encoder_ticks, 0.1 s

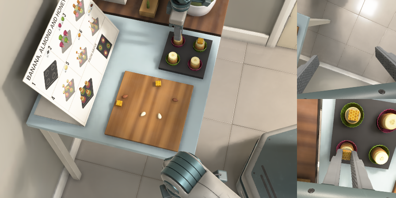R joints 109 82 -115 108 -90 83 -124, 477 -550 65, 0 0 -100, 52 85 0, 19. L joints 106 18 -92 73 104 -98 56, 688 78 260, 0 0 -100, 0 100 0, 128. Torso joints 596. Base. Camera 802 283 1307, -10 -44 -89, -96 27 -2
3287,2985,738,3275,1028,2992,639,19,3259,2248,1005,2877,3230,937,2686,128,596,0,0,2048

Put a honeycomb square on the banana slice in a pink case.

3286,2984,738,3275,1028,2991,640,34,3258,2248,1005,2876,3230,937,2685,128,596,0,0,2048
